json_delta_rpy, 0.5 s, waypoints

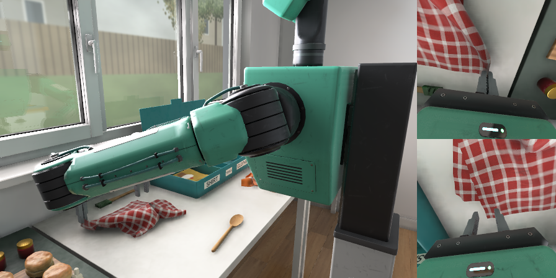R 685 1 55, -1 -1 -100, 0 100 -1, 37. L 705 254 43, 0 0 -100, 1 100 0, 2. Base. Camera -148 732 543, 55 -80 -24, -82 -57 0

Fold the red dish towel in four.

{"right": {"position": {"x": 27.7, "y": 16.5, "z": -20.1}, "rotation": {"roll": 0.4, "pitch": -0.3, "yaw": 0.0}, "grip": 0.30}, "left": {"position": {"x": 2.1, "y": -4.7, "z": 2.5}, "rotation": {"roll": -0.1, "pitch": -0.4, "yaw": 0.0}, "grip": 0.00}, "base": {"forward": 0.0, "left": -0.1, "turn_left": 0.0}}
